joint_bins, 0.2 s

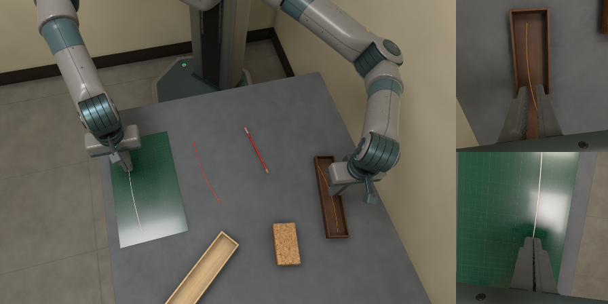R joints 95 -18 -111 48 -73 73 15, 660 221 818, 4 6 -100, 74 -67 -1, 1. L joints -21 74 37 88 74 -104 30, 378 757 832, 0 0 -100, 67 -75 0, 13. Torso joints 610. Camera 820 639 1700, -38 -21 -90, -56 82 4

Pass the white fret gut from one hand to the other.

136 137 130 149 123 116 141 6 130 131 133 128 130 121 128 26 128
